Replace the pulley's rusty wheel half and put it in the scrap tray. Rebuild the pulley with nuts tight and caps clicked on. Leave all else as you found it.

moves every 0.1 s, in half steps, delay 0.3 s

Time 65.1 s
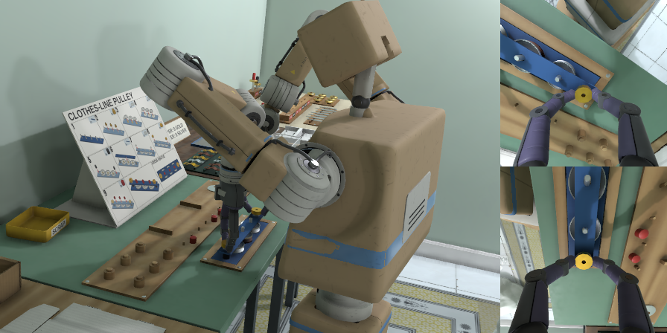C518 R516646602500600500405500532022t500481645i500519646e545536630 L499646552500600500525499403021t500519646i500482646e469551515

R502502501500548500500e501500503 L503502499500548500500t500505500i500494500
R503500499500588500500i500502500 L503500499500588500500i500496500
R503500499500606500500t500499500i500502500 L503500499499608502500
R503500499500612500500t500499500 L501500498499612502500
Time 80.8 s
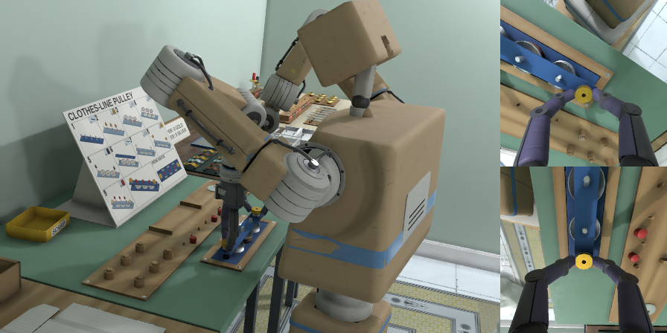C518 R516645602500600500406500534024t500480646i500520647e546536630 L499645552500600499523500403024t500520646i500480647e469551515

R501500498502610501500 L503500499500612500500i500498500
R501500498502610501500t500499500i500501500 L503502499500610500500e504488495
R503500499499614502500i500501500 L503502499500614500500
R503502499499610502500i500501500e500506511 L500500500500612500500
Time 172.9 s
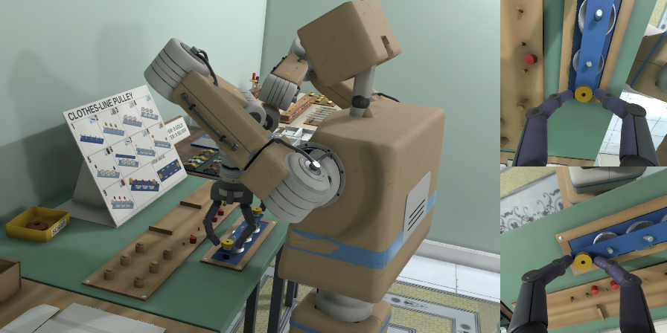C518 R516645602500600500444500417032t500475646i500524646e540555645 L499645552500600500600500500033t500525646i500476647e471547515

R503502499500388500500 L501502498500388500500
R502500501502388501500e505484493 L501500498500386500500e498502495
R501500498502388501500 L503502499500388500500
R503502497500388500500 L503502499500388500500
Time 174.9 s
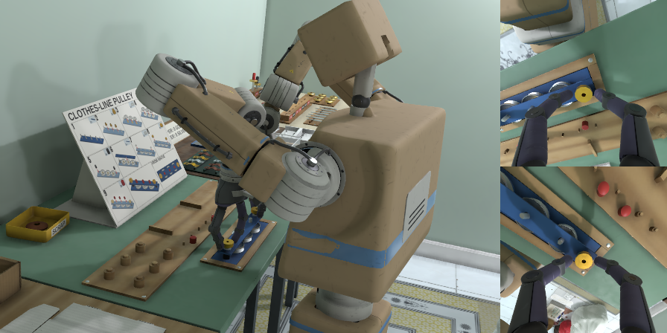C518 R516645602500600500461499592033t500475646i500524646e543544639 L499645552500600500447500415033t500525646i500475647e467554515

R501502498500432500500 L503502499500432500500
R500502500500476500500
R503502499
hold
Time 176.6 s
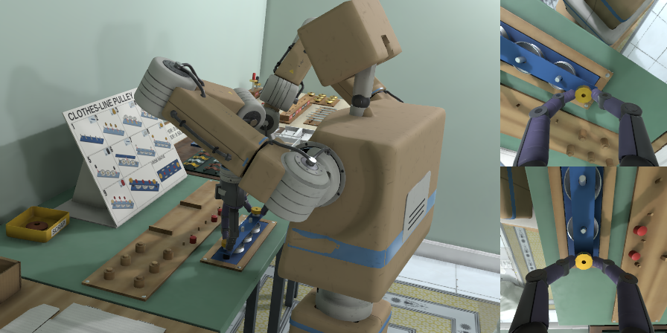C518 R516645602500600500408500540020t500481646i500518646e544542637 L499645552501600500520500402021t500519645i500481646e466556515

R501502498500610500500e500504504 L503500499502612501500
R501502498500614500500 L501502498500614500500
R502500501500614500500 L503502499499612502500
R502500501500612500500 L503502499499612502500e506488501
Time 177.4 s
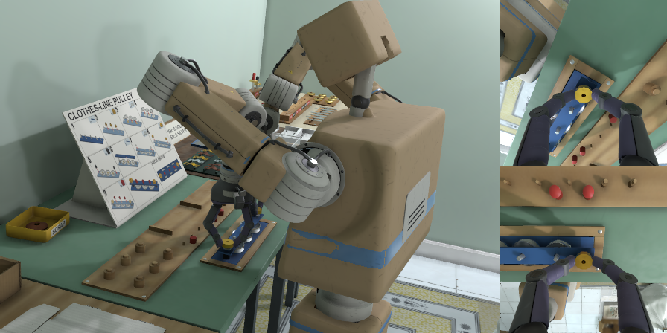C518 R516645602500600500544500590020t500481646i500518646e543546641 L499645552500600500401500485021t500519645i500482646e468553515

R503500499500612500500 L501502498500610500500e506486496
R503500499500612500500 L501502498500612500500
R503502499500610500500 L503502499502612501500
R503502499500614500500 L503500499502614501500
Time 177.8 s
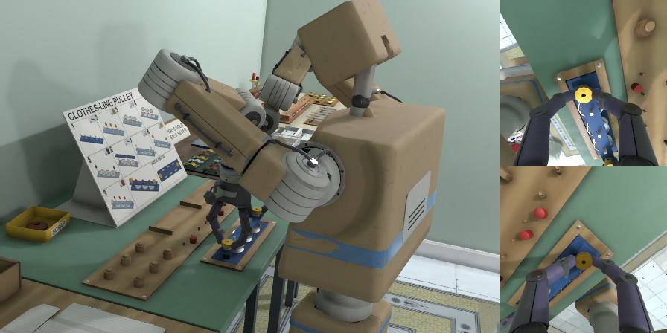C518 R516645602500600500596500528020t500481646i500518646e542548642 L499645552501600500424501564021t500519645i500482646e468552515

R503500499500612500500e499504502 L501502498500612500500
R503500499500610500500 L501502498499612502500
R503502499498612499500 L501502498500614500500e507488499
R501500498498610499500 L503502499500610500500
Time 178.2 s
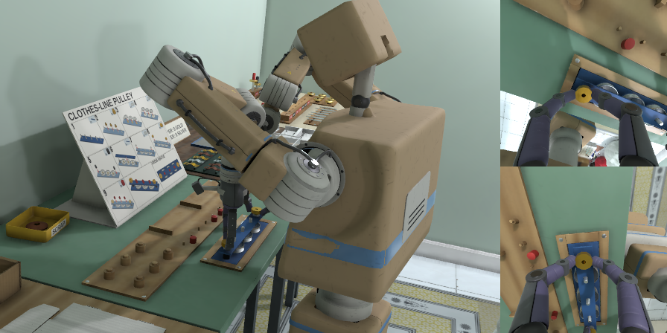C518 R516645602499600500585501448020t500481646i500518646e541551644 L499645552500600500496500600021t500519645i500482646e469550515

R501500498500612500500 L503500499500610500500
R501502498500612500500e499506502 L501502498500612500500
R501500498500610500500 L501502498500612500500
R501500498500610500500 L501500498500612500500
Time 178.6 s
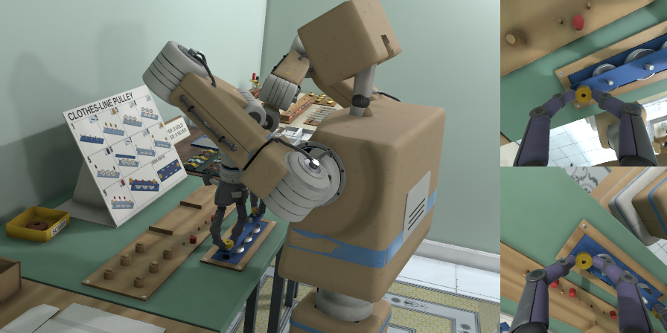C518 R516645602500600500519500402020t500481646i500518646e541553645 L499645552500600500571500570021t500519645i500482646e470549515

R501502498500612500500 L503502499500612500500e505488498
R503500499500614500500 L503502499500614500500
R503500499500614500500e500504504 L503500499500614500500
R501502498500604500500 L501502498500606500500
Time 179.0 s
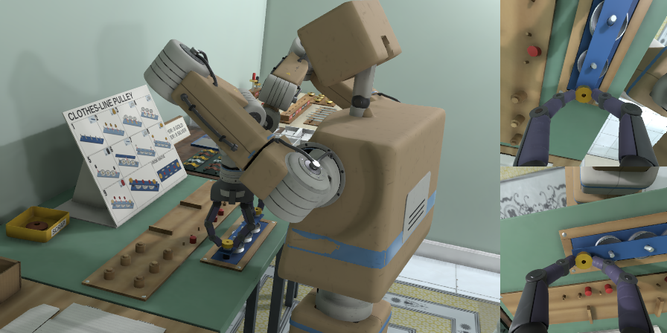C518 R516646602500600500441500419020t500481646i500518646e540555645 L499645552500600500600500495021t500519645i500482646e471548515

R501500498500566500500 L501502498500568500500
hold
R501500498499504502500 L503502499500504500500
hold
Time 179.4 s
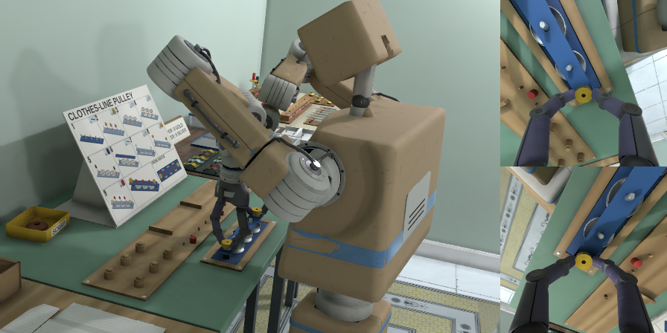C518 R516646602500600500401500483020t500481646i500518646e539557646 L499645552500600500567500426021t500519645i500482646e472546515

R501500498500500500500
L501500498
Rt500512496i500483494 Lt500489496i500516494
Rt500504499i500494499 Lt500496499i500506499
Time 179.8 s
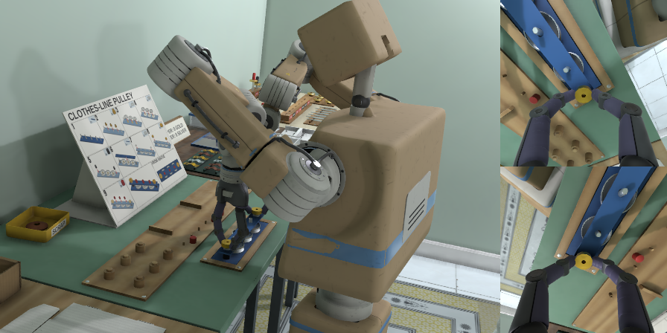C518 R516646602499600500401499488020t500481646i500518646e539557646 L499645552500600500564500423021t500519645i500482646e472546515

R501500498500498500500t500499500i500501500 L503502499500498500500t500501500i500499500
Rt500497500i500503500 Lt500503500i500497500
R503502499500490500500t500496499i500505499 L501502498500490500500t500504500i500496500
R503502499500452500500 L501502498500452500500
R502502501500412500500t500498500i500503500e504488495 L503500499500412500500e498500495
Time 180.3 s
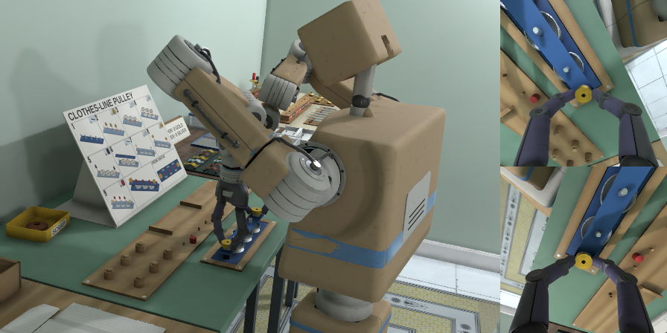C518 R516645602500600500401500487023t500480646i500519647e539557646 L499645552500600500564500423023t500520646i500480647e472546515

R502500501502394501500t500498500 L503500499502392501500t500501500i500498500
R503500499500390500500 L501500498502388501500t500501500
R501500498500388500500t500499500i500501500 L501500498500388500500t500501500
R501500498500388500500e504486495 L502500501500388500500t500501500i500499500e498500499
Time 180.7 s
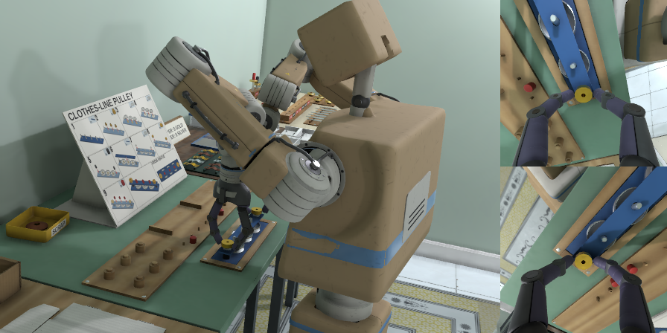C518 R516645602500600500411500455031t500476645i500524646e540556646 L499645552500600500586499450030t500524646i500477647e472547515

R503502499500390500500 L503502499500390500500
R504502500500388500500 L503502499500388500500
R503502499500388500500e504486495 L503502499500386500500
R501500498500390500500 L501502498500388500500
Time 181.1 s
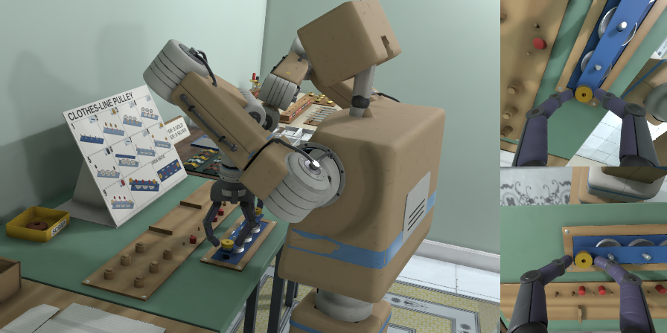C518 R516645602500600500472500404033t500475646i500525646e540554645 L499645552500600500596500530033t500525646i500475647e471548515

R501502498500390500500 L501502498500390500500e499502497
R503502499499388502500 L503502499500388500500
R503502499499386502500 L503502499500386500500
R503500499502390501500e504486495 L501502498500390500500
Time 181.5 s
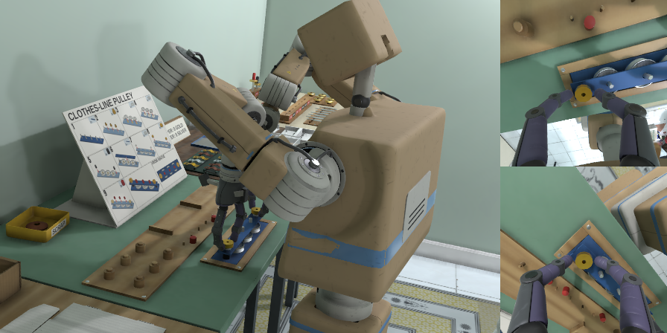C518 R516645602500600500552500415034t500475646i500525646e541552644 L499645552500600500542500591034t500525646i500475647e469549515

R501500498502390501500 L500502500500388500500
R501502498500388500500e506484492 L502500501499388502500
R502502501500390500500 L503502499500390500500
R502502501499390502500 L503502499500388500500e498500499
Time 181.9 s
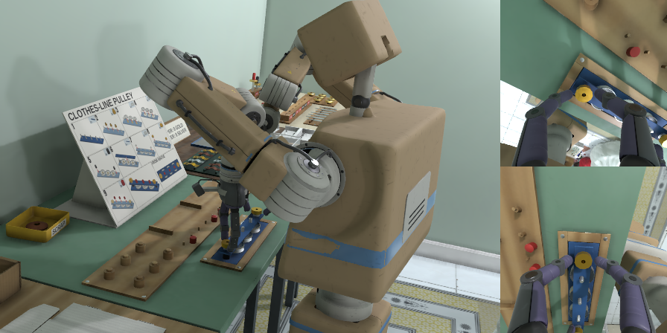C518 R516645602500600500598500481034t500475646i500525646e541550643 L499645552501600500462500592034t500525646i500475647e469551515

R501502498500390500500 L501502498500388500500
R501502498500388500500 L503502499500388500500
R503502499500388500500 L503502499500388500500
R503500499500386500500e508486492 L503500499500386500500e499502497
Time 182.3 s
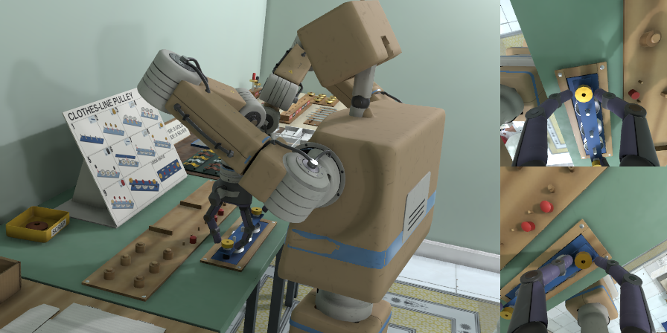C518 R516645603500600500581500559034t500475646i500525646e542547641 L499645552500600500406500534034t500525646i500475647e468552515

R503500499499388502500 L501502498500388500500
R503502499499388502500 L501502498500388500500
R502502501500388500500e504488491 L502502501500386500500
R500502500500390500500 L503504499500388500500
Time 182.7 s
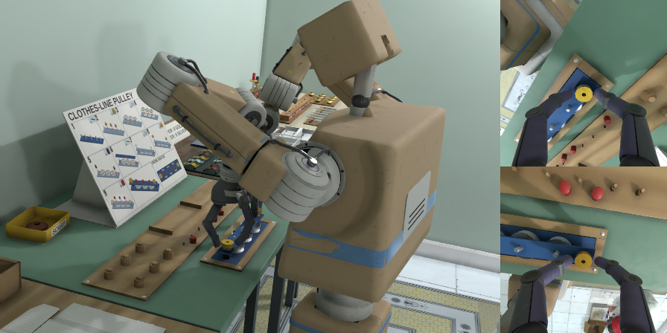C518 R516645602500600500511500599034t500475646i500525646e543546640 L499645552500600500412500453034t500525646i500475647e467553515

R501504498500388500500 L501504498500388500500e496504498
R501504498500394500500 L501504498500396500500
R503502499500434500500 L503502499500434500500
hold
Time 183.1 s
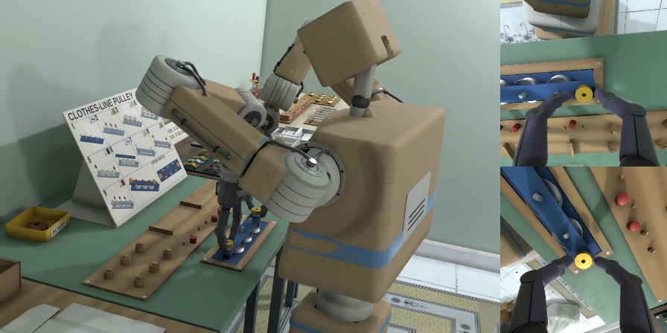C518 R516645603500600500434500575034t500475646i500525646e544543638 L499645552500600500475500403034t500525646i500475647e467555516

hold
hold
Rt500504500i500496500 Lt500495500i500505500
hold
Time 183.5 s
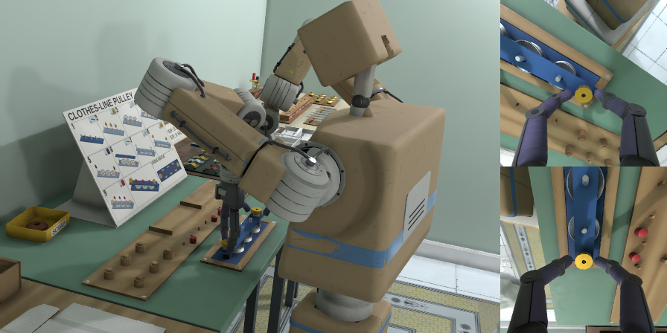C518 R516645602500600500406500534034t500475646i500525646e544542637 L499645552500600500525499403034t500525646i500475647e466556516

Rt500504500i500496500 Lt500495500i500505500
Rt500504500i500496500 Lt500495500i500505500
Rt500504500i500500501 Lt500498499i500504499
Rt500502500i500495499 Lt500492497i500512495
Rt500507497i500486495 Lt500487495i500520492
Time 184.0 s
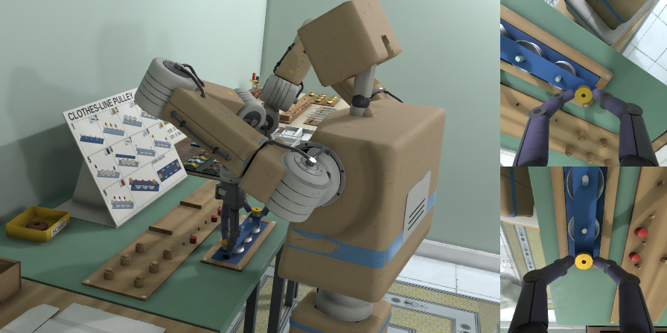C518 R516645602500600500406500534026t500479646i500521647e544542637 L499645552500600500525499403025t500521646i500479647e466556516

Rt500513495i500478491 Lt500485494i500522490
R501502498502524501500t500514494i500478491 L501502498502524501500t500485494i500522491
R501502498502568501500t500515494i500478491 L503502499502568501500t500485494
R503500499500600500500e501504507 L503500499500602500500e505488498
R502500501499610502500t500514495 L503500499500610500500
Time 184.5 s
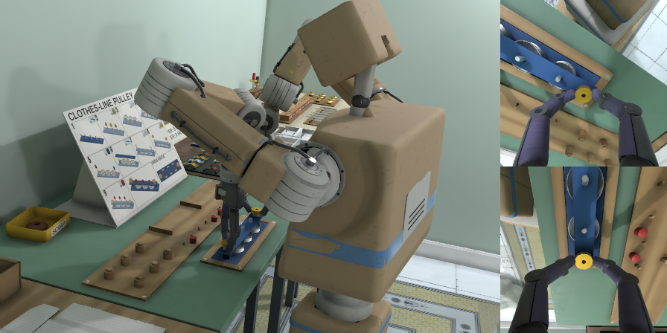C518 R516646602500600500406500534023t500480646i500520646e543543637 L499645552500600500525499403022t500519646i500481646e466556516

R503502499500612500500 L501502498500612500500
R501502498500612500500 L501502498500612500500
R501500498500612500500e499506506 L503500499500612500500e507488499
R503500499500612500500 L503500499499614502500
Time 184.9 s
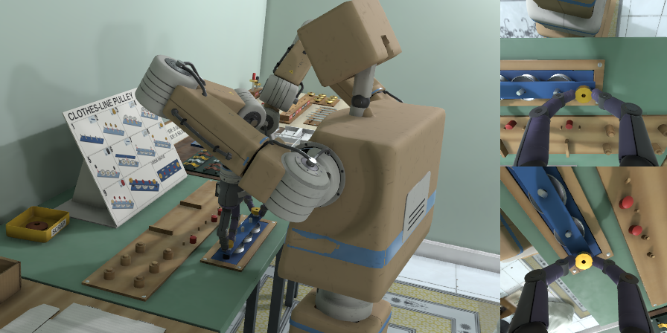C518 R516646602500600500445500583022t500481645i500519646e543544638 L499645552500600500462500407021t500519645i500481646e467555515

R503502499500612500500 L503502499499614502500
R502502501500614500500 L502502501500614500500
R500500500500614500500e498504504 L503500499500614500500e502490494
R503500499500610500500 L503500499500610500500
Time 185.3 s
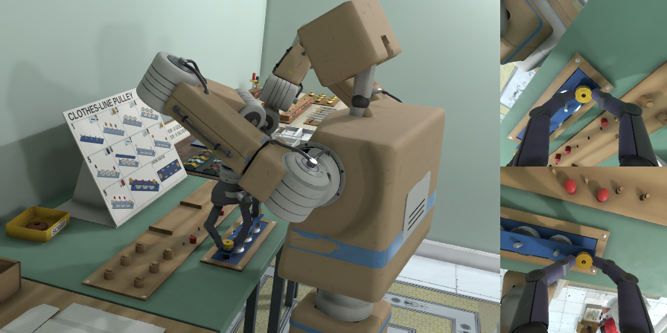C518 R516646602500600500524500597022t500481645i500519646e542546640 L499645552500600500406500465021t500519645i500481646e468553515

R503502499500614500500 L503502499500614500500
R503502499500612500500 L503502499500614500500e504490495
R503500499501612498500 L503500499500614500500
R503500499501612498500e499504502 L503500499500612500500
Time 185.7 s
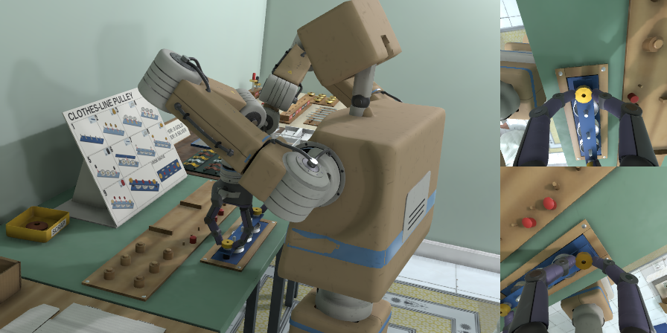C518 R516646602500600500588500548022t500481645i500519646e542548642 L499646552500600500412500547021t500519645i500481646e468552516

R501502498500610500500 L501502498500610500500
R501502498500612500500 L501500498500612500500
R503500499500610500500 L503500499500610500500e505488498
R503500499500614500500 L501502498500614500500
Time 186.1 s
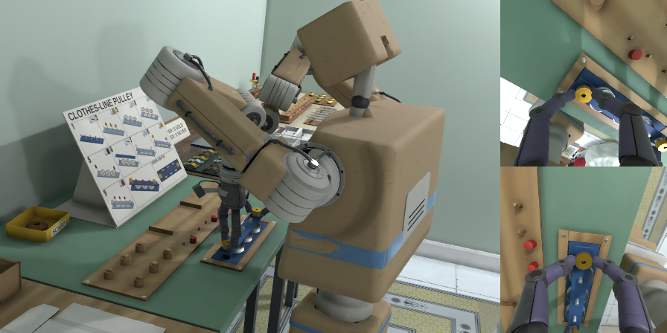C518 R516646602500600500594500467022t500481645i500519646e541551643 L499646552500600500476500597021t500519645i500481646e469551515

R503502499500612500500e498506504 L501502498502612501500
R501502498500612500500 L501500498502612501500
R501500498500610500500 L501500498500612500500e506488496
R503500499500612500500 L501502498500612500500
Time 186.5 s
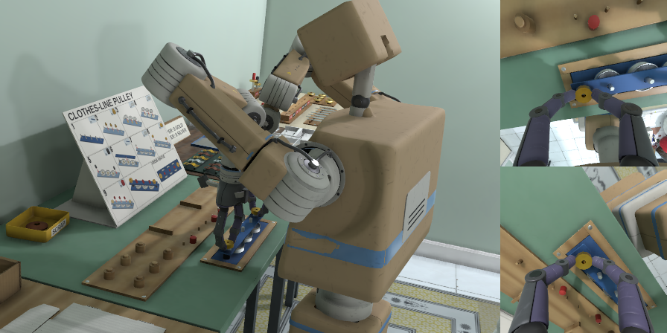C518 R516646602500600500539500408022t500481645i500519646e541553644 L499646552500600500555500583021t500519645i500482646e470549515

R503502499500612500500 L503502499500614500500
R500502500500612500500e500506504 L503500499500614500500
R502500501500612500500 L503500499500612500500
R503500499500614500500 L501502498500614500500e507488499
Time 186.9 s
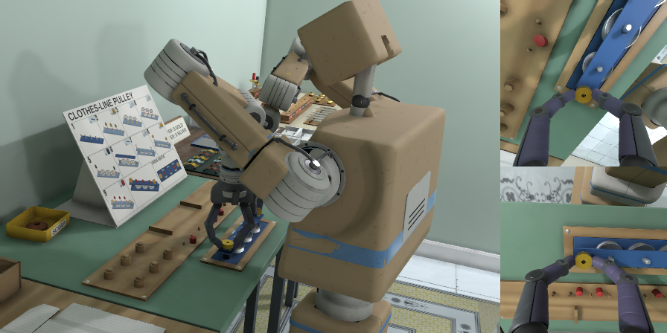C518 R516646602500600500459500409022t500481645i500519646e540555645 L499646552500600500599500515021t500519645i500481646e471548515

R503502499500588500500 L501502498500588500500
R503502499499542502500 L503500499500542500500
hold
R500500500500502500500
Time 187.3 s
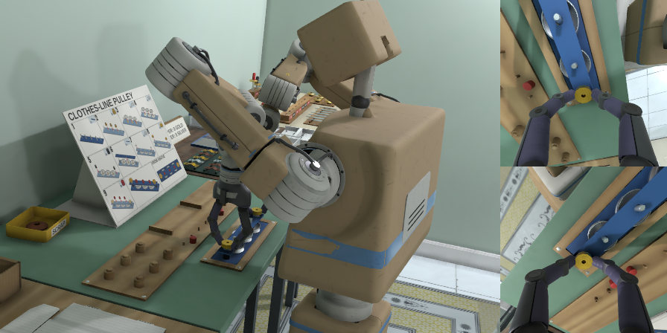C518 R516646602500600500405500470022t500481645i500519646e539557646 L499646552500600500577500436021t500519645i500481646e472546515

hold
hold
hold
hold
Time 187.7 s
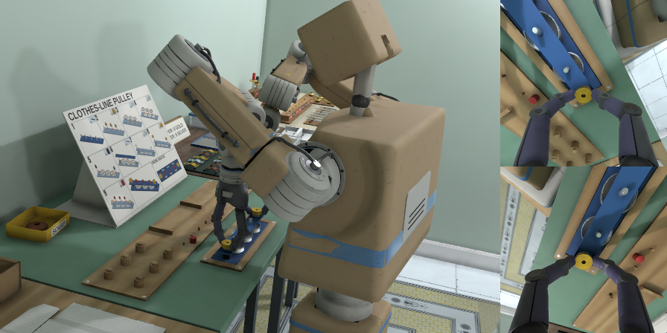C518 R516646602500600500401500488021t500481645i500519646e539557646 L499646552500600500564499423021t500519645i500481646e472546515

L501500498
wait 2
R503502499500498500500t500508497i500489496 Lt500492497i500511496
Rt500501500i500499500 Lt500501500i500501500
R503500499500498500500t500498500i500502500 L501500498500498500500t500502500i500498500
R503500499500490500500t500496500i500504500 L501500498500490500500t500504500i500496500
R501502498500452500500t500496500 L503500499499452502500t500503500
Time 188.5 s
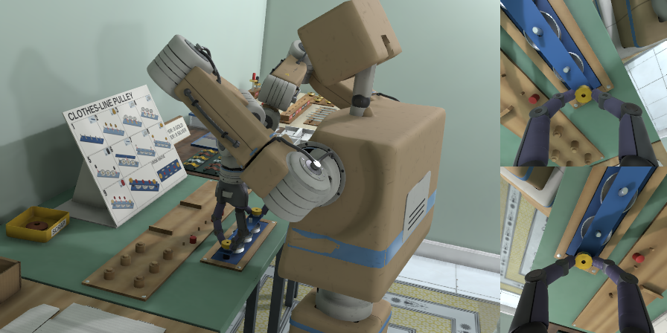C518 R516646602500600500401500487022t500481645i500519646e539558646 L499646552501600500564499423022t500519645i500481646e472546515

R501502498500412500500e504488495 L503502499499412502500i500497500
R503500499500394500500i500502500 L503502499502392501500t500502500i500498500
R503500499500390500500t500499500 L501500498502390501500
R503500499499390502500 L501500498500390500500i500499500e497500497
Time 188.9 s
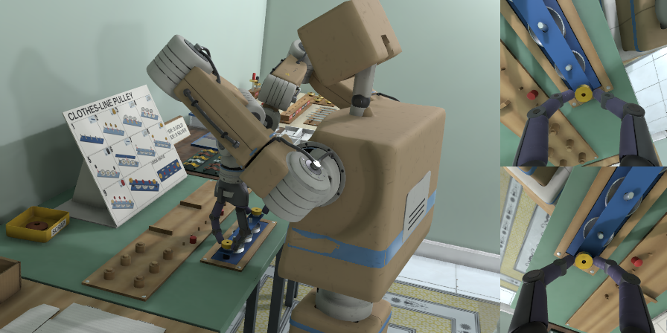C518 R516646602500600500404500472029t500477646i500523646e539557646 L499645552500600500575499434029t500523646i500478646e472546515

R501500498499390502500t500499500 L503500499500388500500
R501500498502390501500e503484493 L503502499500388500500
R503502499502388501500 L503502499500388500500
R503502499500386500500 L503502499500386500500
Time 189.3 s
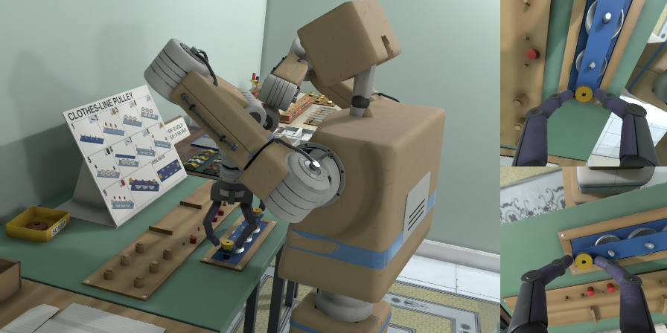C518 R516645602500600500454500411033t500475646i500524646e540555646 L499645552500600500600500509033t500525646i500476646e471547515

R502502501500390500500e504486495 L501502498500390500500e497504497
R500502500500390500500 L501502498500390500500
R501500498500390500500 L503500499500390500500
R503500499502388501500 L503502499500386500500
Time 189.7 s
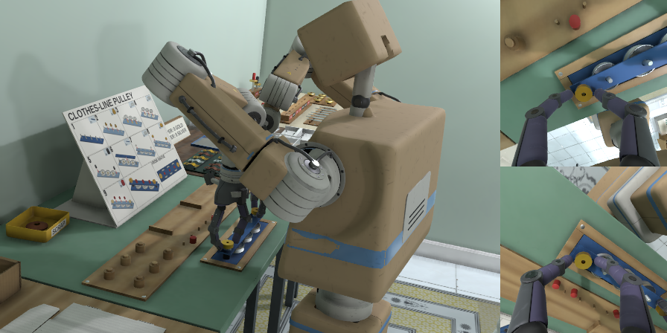C518 R516645602500600500534500406033t500475646i500525646e541553645 L499645552500600500560500580033t500525646i500475646e470549515

R503502499502390501500e505486493 L501502498499388502500e498502499
R503502499500390500500 L503502499499390502500
R501502498500388500500 L503502499500388500500
R501502498500388500500e505486493 L500502500500388500500e496500498
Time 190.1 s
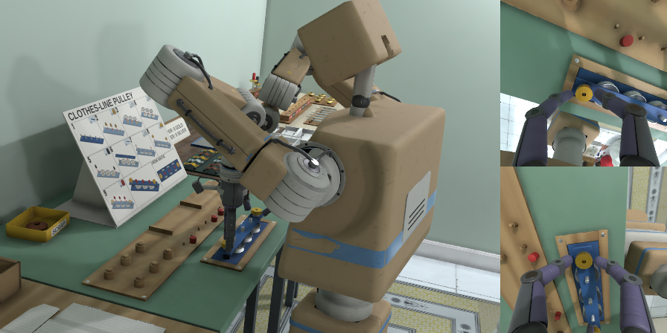C518 R516645602500600500592500462033t500475646i500525646e541551643 L499645552501600500481500598033t500525646i500475646e469551515

R501502498500388500500 L500502500500388500500
R503500499499390502500 L503500499500390500500
R503500499499390502500 L503502499500388500500
R502502501500388500500e505486493 L503502499500386500500
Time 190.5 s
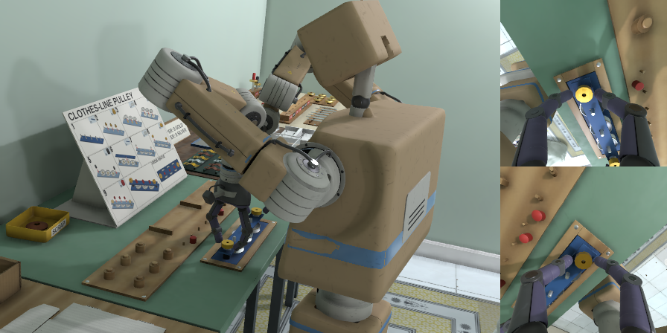C518 R516645602500600500591500542033t500475646i500525646e542548642 L499645552500600500415500552033t500525646i500475646e468551515

R502502501500388500500 L503502499500386500500
R501502498500388500500 L501502498500388500500e499502497
R503502499500388500500 L501502498500390500500
R501502498500388500500 L501502498500388500500
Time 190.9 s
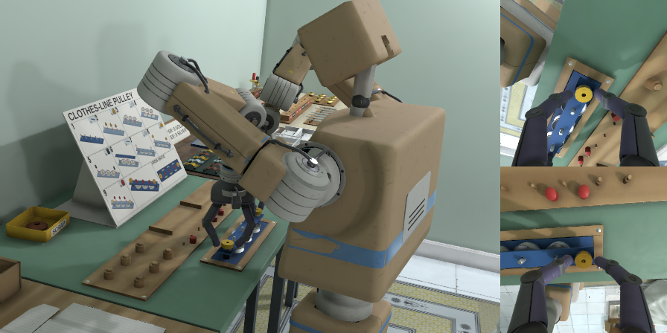C518 R516645602500600500531500595033t500475646i500525646e542546640 L499645552500600500404500472033t500525646i500475646e467553515

R501502498500388500500e504488491 L503502499500386500500
R503502499500390500500 L503504499500390500500
R503502499499394502500 L503504499500394500500e498500499
R501502498499436502500 L503502499500436500500
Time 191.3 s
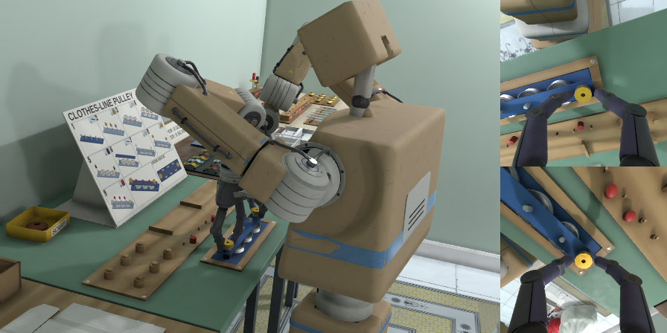C518 R516645602500600500450500587033t500475646i500525646e543544639 L499645552500600500456500410033t500525646i500475646e467555515

L503502499500476500500
R503502499500496500500 L501502498
hold
hold
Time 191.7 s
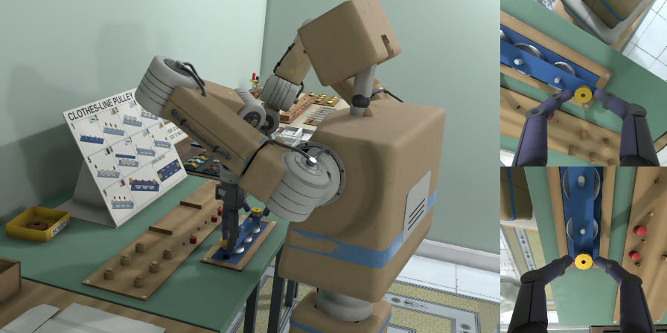C518 R516645602500600500406500535033t500475646i500525646e543542637 L499645552500600500523500403033t500525646i500475646e466555515

Rt500504500i500496500 Lt500496500i500505500
hold
Rt500504500i500496500 Lt500496500i500505500
Rt500504500i500496500 Lt500496500i500505500
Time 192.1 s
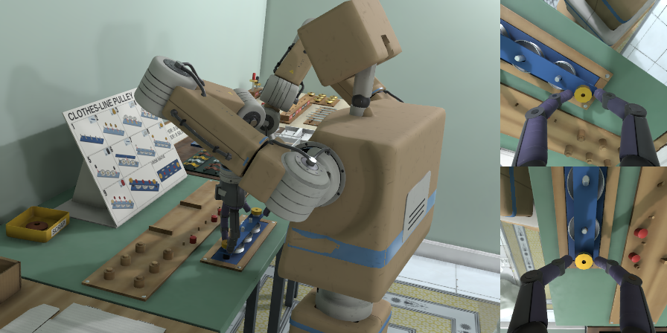C518 R516646602500600500406500534033t500475646i500525646e543542637 L499645552501600500525500403033t500525646i500475646e466555515

Rt500504500i500496500 Lt500496500i500499500
Rt500504500i500501500 Lt500501500i500501499
Rt500504498i500493497 Lt500496499i500510497
Rt500510496i500484494 Lt500490496i500519493
R500502500500508500500t500514494i500477491 L503502499500508500500t500485494i500524490
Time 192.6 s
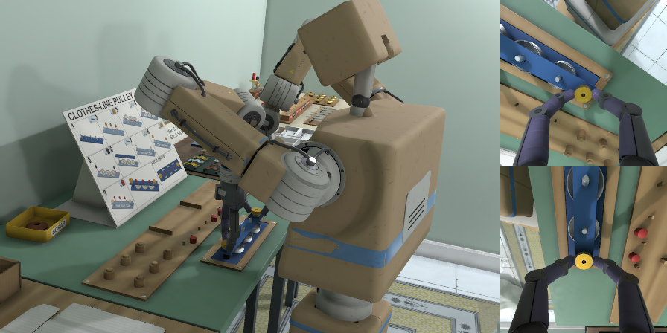C518 R516646602500600500406500534023t500481646i500520647e543542637 L499645552501600500525500403025t500520646i500479647e466555515

R501502498500546500500 L503502499499546502500i500522491
R503502499500588500500t500515494 L503502499499588502500i500522491
R503502499500608500500e500506504 L501502498500608500500
R503502499500612500500 L501502498501612498500
R503502499500610500500 L503502499500610500500
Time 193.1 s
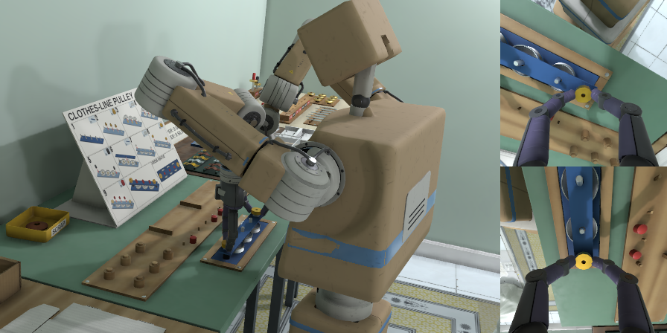C518 R516646602500600500412500547020t500481645i500518646e543543638 L499646552500600500511500401020t500518645i500481646e467555516

R503502499500610500500 L503502499500612500500e505486498
R503502499500612500500 L503502499500614500500
R503502499500612500500 L503502499500614500500
R503502499500614500500e499506506 L503502499500614500500
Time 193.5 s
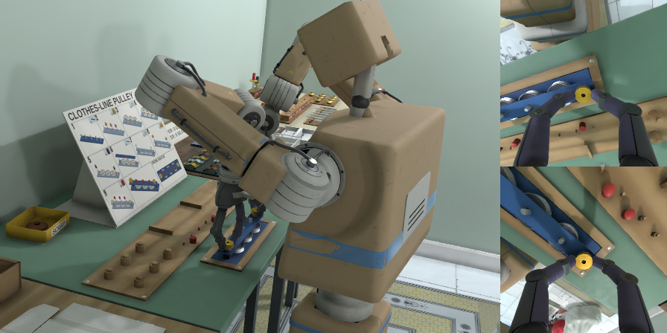C518 R516646602500600500473500596020t500482645i500518646e543545639 L499646552500600500436500424020t500518645i500482646e467555515

R503502499500612500500 L503502497500610500500
R503502499500610500500 L503502497502610501500
R503502499500612500500 L501502498500614500500e506488496
R503502499500610500500 L501502498499612502500
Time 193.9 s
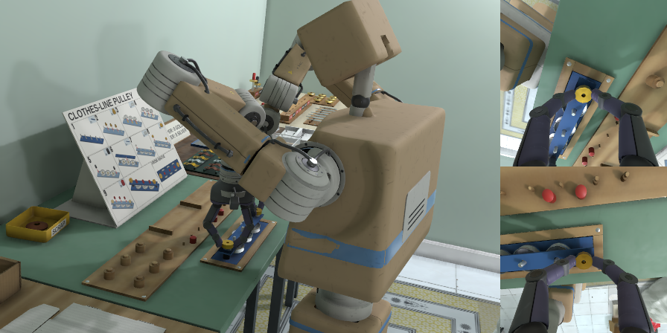C518 R516646602499600500554501584020t500482645i500518646e542547641 L499646552501600500400501498020t500519645i500482646e468553515

R503502499500614500500e498506504 L503502499500614500500
R503502499498610499500 L501502498500610500500
R503502499498610499500 L501502498500612500500
R503502499500612500500e498506504 L503502499500612500500
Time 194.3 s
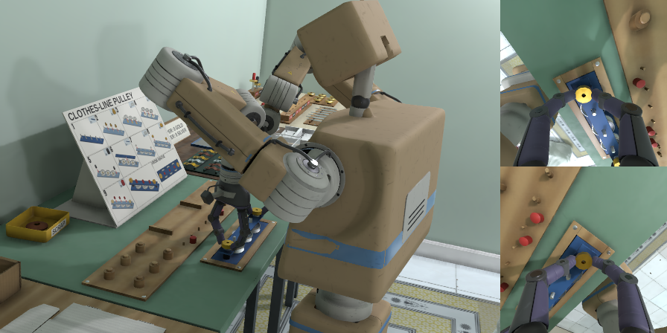C518 R516646602499600500598501517020t500481645i500518646e541550643 L499646552500600500431500573020t500519645i500482646e469551515

R501502498501612498500 L503502499500612500500
R501502498501612498500 L501502498502612501500e506488496
R503502499500612500500 L501502498502612501500
R503502499500612500500 L503502499500614500500
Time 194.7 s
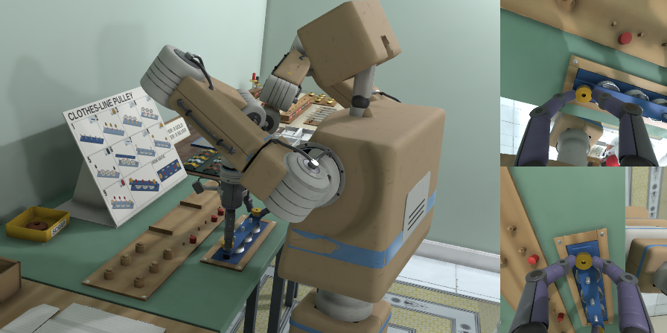C518 R516646602499600500580500439020t500481645i500518646e541552644 L499646552500600499507501600020t500519645i500482646e469550515

R503502499500612500500e499506506 L503502499500614500500
R501502498500610500500 L501502498500610500500
R501502498500612500500 L501502498500612500500
R500502500500612500500e500506504 L503502499500612500500e507488499
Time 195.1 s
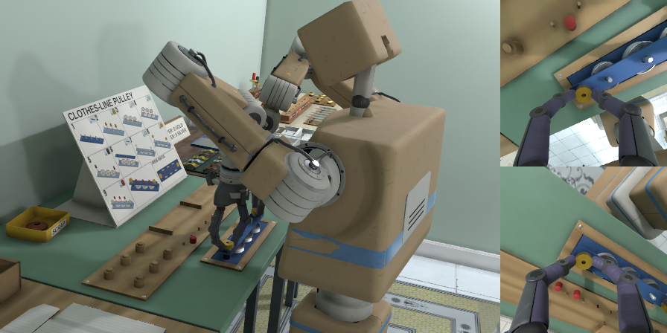C518 R516646602500600500508500400020t500482645i500518646e540554645 L499646552500600500579500561020t500519645i500482646e470549515

R502502501500614500500 L503502499500616500500
R503502499500612500500 L503502499500614500500
R503502499500602500500 L501502498500602500500
R503502499500566500500 L501502498500566500500
